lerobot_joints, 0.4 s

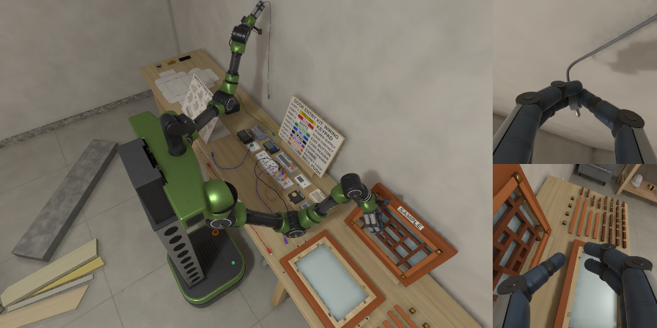R joints 26 53 101 -7 -108 109, 604 -597 343, 1 -77 -64, -92 -26 30, 21, tips 0 -20 146, 12 19 146, -12 19 146. L joints 24 83 74 -19 -72 -25, 783 558 754, 83 28 48, 16 71 -69, 0, tips 0 9 144, 12 0 143, -12 -13 146. Torso joints 489. Base. Camera -101 -710 1360, 33 52 -79, 85 -53 0
{"right_j1.pos": 26.3, "right_j2.pos": 53.2, "right_j3.pos": 101.2, "right_j4.pos": -6.9, "right_j5.pos": -107.6, "right_j6.pos": 108.7, "right_grip.pos": 17, "right_thumb_x.pos": 0.0, "right_thumb_y.pos": -19.7, "right_thumb_z.pos": 145.5, "right_index_x.pos": 11.5, "right_index_y.pos": 18.9, "right_index_z.pos": 146.3, "right_middle_x.pos": -11.5, "right_middle_y.pos": 18.7, "right_middle_z.pos": 146.3, "left_j1.pos": 24.0, "left_j2.pos": 82.6, "left_j3.pos": 73.8, "left_j4.pos": -19.2, "left_j5.pos": -71.9, "left_j6.pos": -25.2, "left_grip.pos": 0, "left_thumb_x.pos": 0.0, "left_thumb_y.pos": 9.4, "left_thumb_z.pos": 143.7, "left_index_x.pos": 11.5, "left_index_y.pos": 0.2, "left_index_z.pos": 143.1, "left_middle_x.pos": -11.5, "left_middle_y.pos": -12.8, "left_middle_z.pos": 146.3, "t1.pos": 488.6, "forward.pos": 0.0, "left.pos": 0.0, "turn_left.pos": 0.0}

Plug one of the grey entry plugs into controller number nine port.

{"right_j1.pos": 26.3, "right_j2.pos": 53.2, "right_j3.pos": 101.2, "right_j4.pos": -6.8, "right_j5.pos": -107.6, "right_j6.pos": 108.7, "right_grip.pos": 17, "right_thumb_x.pos": 0.0, "right_thumb_y.pos": -20.1, "right_thumb_z.pos": 144.7, "right_index_x.pos": 11.5, "right_index_y.pos": 19.1, "right_index_z.pos": 146.4, "right_middle_x.pos": -11.5, "right_middle_y.pos": 19.4, "right_middle_z.pos": 146.3, "left_j1.pos": 24.3, "left_j2.pos": 87.7, "left_j3.pos": 68.9, "left_j4.pos": -19.1, "left_j5.pos": -72.6, "left_j6.pos": -26.9, "left_grip.pos": 0, "left_thumb_x.pos": 0.0, "left_thumb_y.pos": 3.0, "left_thumb_z.pos": 141.2, "left_index_x.pos": 11.5, "left_index_y.pos": 0.4, "left_index_z.pos": 142.2, "left_middle_x.pos": -11.5, "left_middle_y.pos": 1.5, "left_middle_z.pos": 139.7, "t1.pos": 488.6, "forward.pos": 0.0, "left.pos": 0.0, "turn_left.pos": 0.0}
